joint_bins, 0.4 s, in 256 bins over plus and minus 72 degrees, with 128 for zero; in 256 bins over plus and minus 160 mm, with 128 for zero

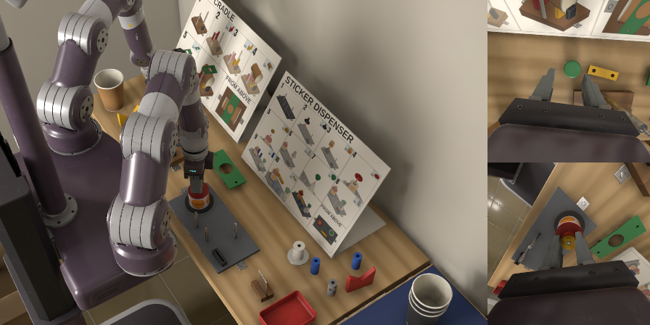R joints -45 42 27 97 1 15 81, 316 73 93, -2 -1 -100, 60 80 -2, 27. L joints 39 51 22 96 107 15 29, 426 413 71, 34 -3 -94, -11 -99 -1, 52. Torso joints 806. Base. Camera -166 -949 1504, 34 55 -76, 85 -53 -1

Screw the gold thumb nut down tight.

128 128 129 128 126 128 213 0 128 128 128 128 128 128 128 141 128 128 128 128
